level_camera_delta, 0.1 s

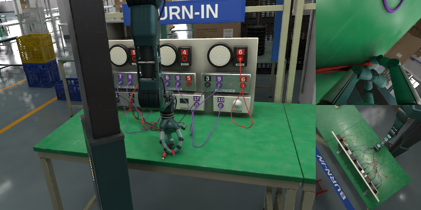R 20 669 1062, 8 70 -71, 8 -71 -70, 21, tips 0 30 106, 11 6 149, -12 7 150. Base. Camera 676, -3 39 92, 100 7 0

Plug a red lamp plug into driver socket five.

R500487500500500500496t500500500i479488484m521488485 B500500500
